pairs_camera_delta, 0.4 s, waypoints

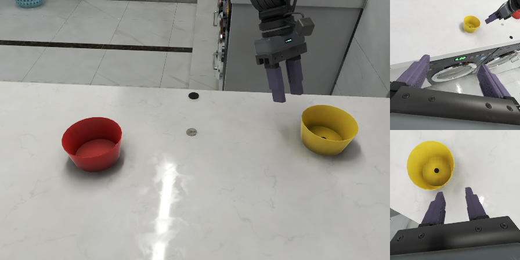R 196 -79 701, 24 92 31, -84 36 -41, 41. L 566 -425 795, -35 93 -10, -90 -30 32, 94. Base. Camera 1677, 2 -73 -69

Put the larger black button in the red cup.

R: position x=-128 y=-29 z=+72 rotation rx=+0.0 ry=+2.8 rz=+2.5 | L: position x=+0 y=+0 z=+0 | base forward=+0 left=+0 turn_left=+0.0
